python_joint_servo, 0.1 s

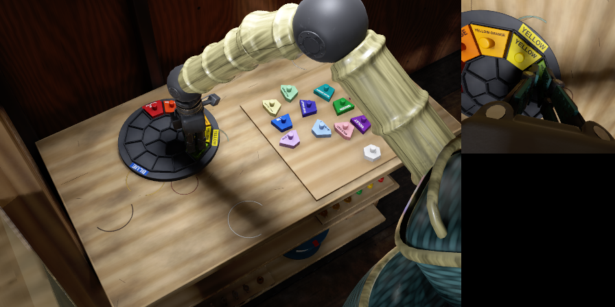R joints 135 -11 10 93 0 -41 124, 787 -38 53, -1 0 -100, -94 34 0, 9. Torso joints 447. Base. Camera 37 391 1188, 47 -34 -81, -63 -78 -4
arm.servo_j([2.350, -0.186, 0.171, 1.624, 0.007, -0.716, 2.164])
arm.gripper.move(0.009)
torso.move(0.447)
base.move(0.000, 0.000, 0.000)

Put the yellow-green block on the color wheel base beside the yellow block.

arm.gripper.move(0.022)
